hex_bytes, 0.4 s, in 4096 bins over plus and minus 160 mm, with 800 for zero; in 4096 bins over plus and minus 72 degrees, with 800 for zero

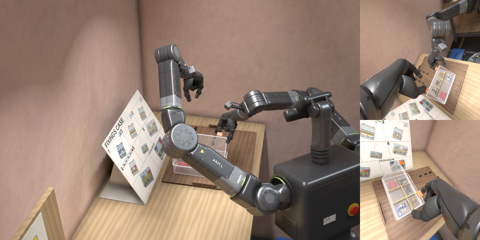R 167 1046 1466, -23 95 -21, -44 10 89, 32, tips 16 15 124, 15 79 125, 6 43 74, -10 40 66, -21 39 60. L 41 837 1431, 0 100 0, -75 0 -66, 12, tips 15 -28 124, 15 -66 125, 6 -43 74, -10 -40 66, -21 -39 60. Camera 1221, -1 55 84, 100 1 0

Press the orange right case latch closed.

62E9E39A78F66ED8BDAB78008008008008008008008008008008008008008008007FD804802800800800E22800800800800800800800800800800800800800800800
